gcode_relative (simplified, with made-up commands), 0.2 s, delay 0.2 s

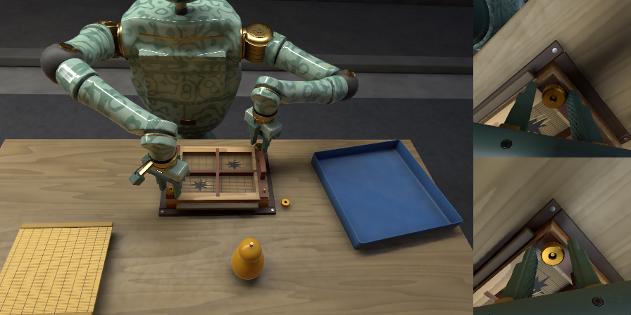R 527 -25 81, 1 1 -100, -49 -87 -1, 38. L 362 238 80, -1 -1 -100, 80 60 -1, 38. Base. Camera 1026 94 800, -65 7 -76, 5 100 5

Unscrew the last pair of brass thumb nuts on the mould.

T1 G91 G1 X0.2 Y0.8 Z-0.4 A0.0 B0.1 C-13.6 S11.7
T2 G91 G1 X-0.2 Y-0.5 Z0.2 A-0.5 B-0.2 C-13.2 S11.9
